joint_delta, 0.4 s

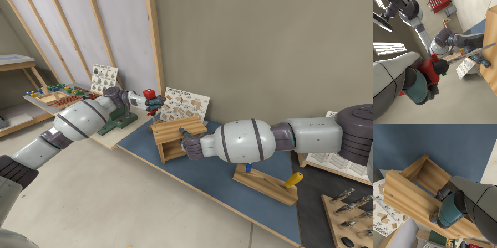R joints 114 15 -115 108 20 -47 -92, 718 229 967, 74 67 1, 2 0 -100, 11, tips 21 40 153, 31 72 154, 7 72 154. L joints 55 61 -21 95 -27 68 24, 713 308 1163, 70 -71 -6, 70 70 -17, 0, tips 13 -56 140, 27 -38 131, 8 -43 97. Torso joints 473. Base. Head 18 37. Camera 203 28 1448, 76 25 -60, 31 -95 0

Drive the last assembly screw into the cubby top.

R500500501499500499501489t503536485i498474488m500488495 L520509502473483457516500t505481492i499503497m501505495 B500500500
